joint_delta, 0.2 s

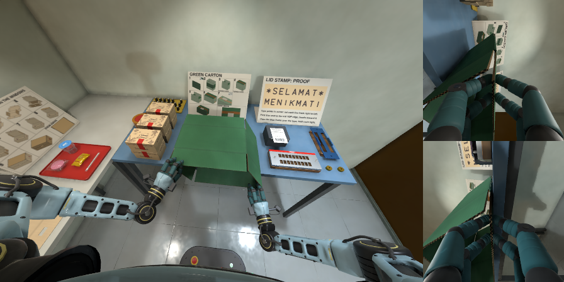R joints 24 38 -100 78 -83 -73 -37, 436 -166 0, 97 22 0, 0 0 -100, 0, tips 19 -11 129, 19 3 129, -19 4 129, -19 -10 130. L joints 54 61 -120 116 -72 -70 -47, 451 185 146, 95 -30 0, 0 0 100, 0, tips 18 8 127, 19 -6 128, -19 -6 128, -19 8 128. Torso joints 772. Base. Head 6 49. Camera 129 8 670, 66 6 -75, 10 -100 0

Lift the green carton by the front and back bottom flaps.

R500517497502494498514500t500516492i500475483m500475483r500532477 L499493480462484489537500t500488494i500521487m500521486r500476485 B500500500 E501500
